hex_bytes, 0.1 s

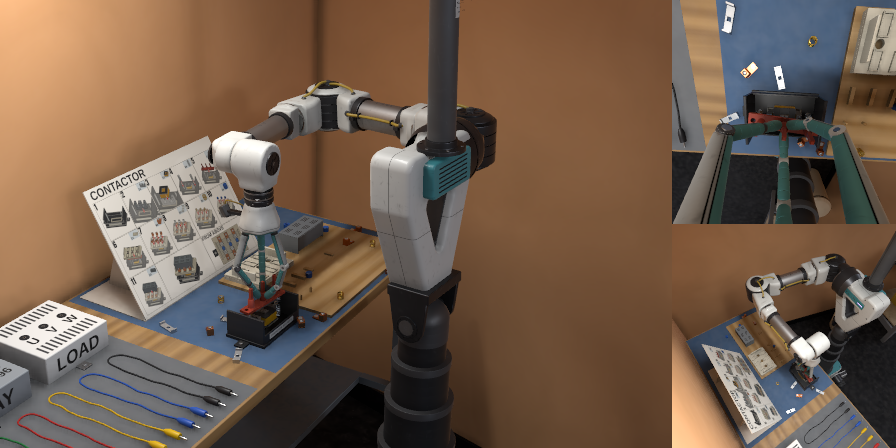R -134 979 1766, 2 100 -2, 83 -1 55, 8, tips 0 -10 199, 8 6 199, -10 5 199. Base. Camera 1886, 1 42 91, 100 -2 0

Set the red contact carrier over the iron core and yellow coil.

7FF7FF806800800800FFF800800800800800800800800800800800800
